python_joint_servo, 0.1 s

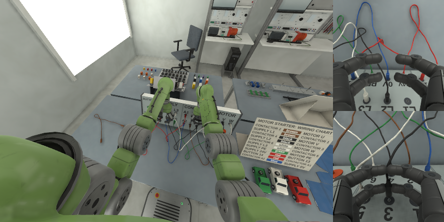R joints -13 30 41 28 123 141 49, 589 -91 1006, -16 -9 -98, 1 100 -9, 0, tips 19 -9 129, 18 5 129, -18 11 130, -18 -12 131. L joints -6 3 87 12 64 -151 -21, 512 144 1059, -21 0 -98, 0 100 0, 20, tips 18 18 130, 18 -18 130, -18 -18 130, -18 18 131. Torso joints 824. Base. Head 14 50. Camera 110 20 1666, 62 16 -77, 25 -97 0
right.servo_j([-0.232, 0.517, 0.716, 0.497, 2.138, 2.454, 0.861])
right.gripper.move(0.000)
right.move_thumb(0.019, -0.009, 0.129)
right.move_index(0.018, 0.005, 0.129)
right.move_middle(-0.018, 0.011, 0.130)
right.move_ring(-0.018, -0.012, 0.131)
left.servo_j([-0.111, 0.057, 1.517, 0.207, 1.119, -2.634, -0.363])
left.gripper.move(0.020)
left.move_thumb(0.018, 0.018, 0.130)
left.move_index(0.018, -0.018, 0.130)
left.move_middle(-0.018, -0.018, 0.130)
left.move_ring(-0.018, 0.018, 0.131)
torso.move(0.824)
base.move(0.000, 0.000, 0.000)
head.move(0.252, 0.875)

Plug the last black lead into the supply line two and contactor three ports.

right.servo_j([-0.228, 0.566, 0.662, 0.490, 2.160, 2.425, 0.879])
right.move_thumb(0.019, -0.002, 0.125)
right.move_index(0.018, -0.007, 0.122)
right.move_middle(-0.018, -0.005, 0.121)
right.move_ring(-0.018, 0.005, 0.122)
left.servo_j([-0.111, 0.059, 1.514, 0.207, 1.119, -2.633, -0.364])
left.move_thumb(0.018, 0.018, 0.131)
